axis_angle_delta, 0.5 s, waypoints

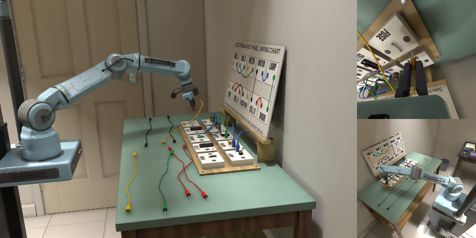R 740 260 901, 24 -9 -97, 37 93 0, 11. Base. Camera 468 -1476 1304, 11 96 -25, 99 -12 -6

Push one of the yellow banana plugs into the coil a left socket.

position: 4.5 -0.3 -0.6; rotation: -0.18 -0.72 0.67 20.5; gripper: 0.0
